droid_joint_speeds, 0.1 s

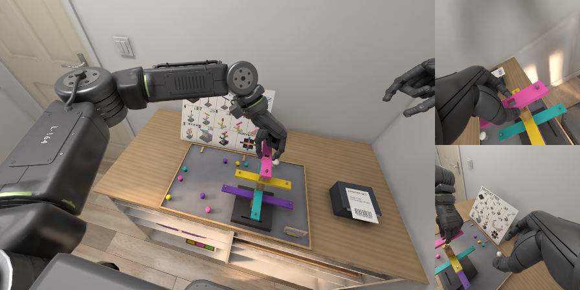R joints 125 68 -105 98 128 -65 13, 494 -242 478, -21 45 -87, 90 43 0, 21, tips 13 16 105, 12 63 105, 6 37 62, -9 34 55, -18 33 50. L joints 93 27 -91 94 122 -62 -22, 442 -31 317, -29 -1 -96, -5 100 1, 10, tips 14 -24 105, 13 -55 105, 6 -37 53, -9 -36 47, -18 -35 42. Torso joints 804. Base. Camera 131 18 673, 65 17 -74, 26 -97 0

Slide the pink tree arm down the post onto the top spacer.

[0.00, 0.00, 0.00, 0.00, 0.00, 0.00, 0.00, 0.73, 0.000, 0.000, 0.000, 0.000, 0.000, 0.000, 0.000, 0.000, 0.000, 0.000, 0.000, 0.000, 0.000, 0.000, 0.000, -0.10, -0.02, 0.01, -0.02, -0.01, -0.01, -0.13, 1.00, 0.000, 0.000, 0.000, 0.000, 0.000, 0.000, 0.000, 0.000, 0.011, 0.000, 0.000, 0.000, -0.002, 0.000, 0.011, 0.001, 0.000, 0.000, 0.00]
